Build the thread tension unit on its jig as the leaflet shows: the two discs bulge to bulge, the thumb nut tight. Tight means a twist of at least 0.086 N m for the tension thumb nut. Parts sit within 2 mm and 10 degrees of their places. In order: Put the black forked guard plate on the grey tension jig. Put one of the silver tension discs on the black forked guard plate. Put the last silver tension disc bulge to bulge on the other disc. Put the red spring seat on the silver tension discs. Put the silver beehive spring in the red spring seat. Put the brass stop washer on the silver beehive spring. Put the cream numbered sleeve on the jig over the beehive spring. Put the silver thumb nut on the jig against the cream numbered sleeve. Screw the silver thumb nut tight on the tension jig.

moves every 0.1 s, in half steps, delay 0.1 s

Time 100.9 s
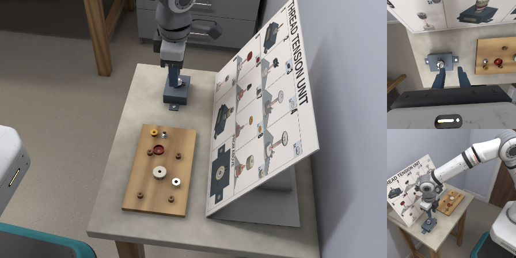C551 R495661410500600500493500400030e426559369

R480516394500496500500
R481518394500496500500
R483518400498496499500
R484516411497496501500
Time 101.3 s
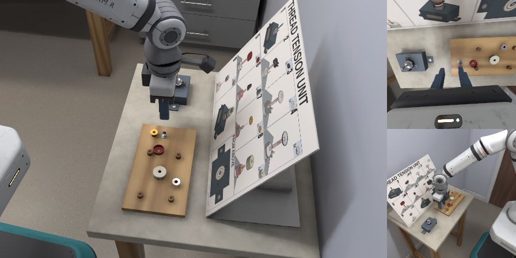C551 R491665388500600501495501400033e421554359

R487520428497496501500
R490526448500496500500
R494528468500496500500
R496524485
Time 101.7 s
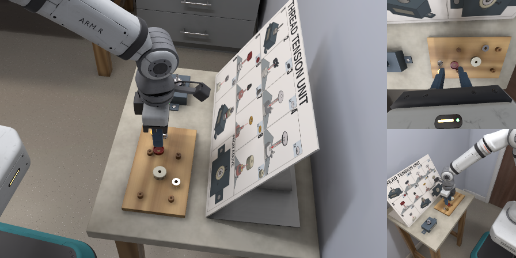C551 R489670374500600501499501400033e420552353

R500516496
R500506500
hold
hold
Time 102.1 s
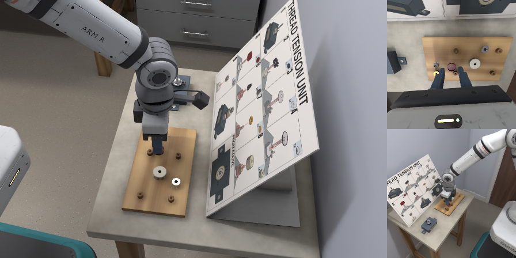C551 R489672373500600500499500400033e421553352

R500500500
R500508500
R500518500
R498524499
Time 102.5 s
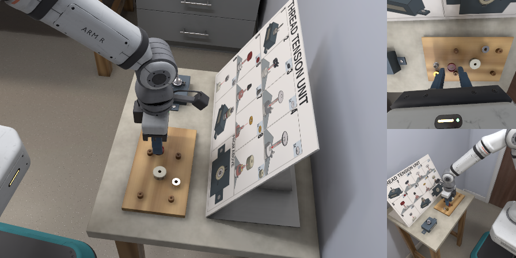C551 R488673373500600500499500400033e422553352

R501524498
R501520498
R500514500
hold
